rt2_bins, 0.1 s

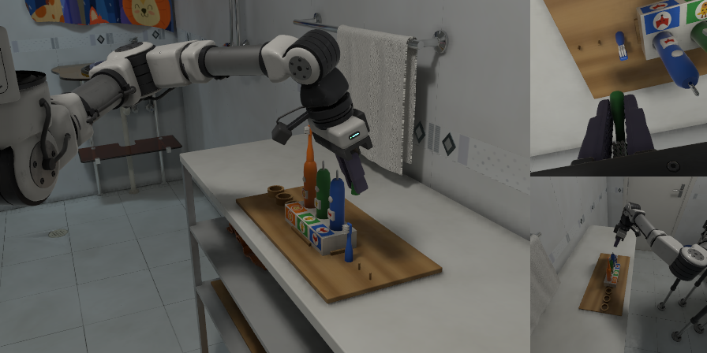R 703 -206 164, 31 -14 -94, 40 92 -1, 13. Camera 16 -715 507, 64 68 -36, 71 -70 -4

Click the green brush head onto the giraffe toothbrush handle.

0 135 143 134 128 128 128 238
